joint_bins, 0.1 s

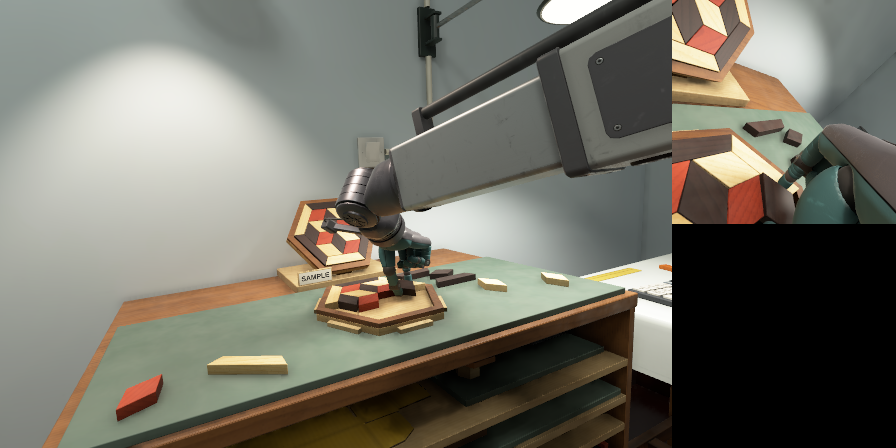R joints -3 76 153 -51 -69 91, 725 -105 876, 7 -20 -98, 31 -93 21, 15, tips 13 21 122, 15 69 123, 7 33 71, -8 29 65, -16 31 56. Torso joints 700. Base. Camera 269 353 1077, 82 -56 -13, -57 -82 -6

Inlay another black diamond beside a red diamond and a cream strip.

128 129 127 128 127 127 45 128 127 128 128 129 128 128 128 128 128 128 128 128 128 128 128 128 128 128
